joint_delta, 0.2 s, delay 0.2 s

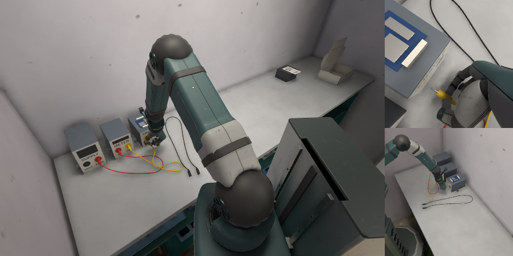R joints 63 53 98 18 91, 354 -477 45, 60 14 -79, -68 -44 -59, 0, tips 19 35 106, 20 55 108, 6 45 62. Torso joints 734. Base. Camera 189 206 758, -4 -75 -66, -100 5 1

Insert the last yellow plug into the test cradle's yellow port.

R504500501499496499t501509496i501491495m500500500 B500500500
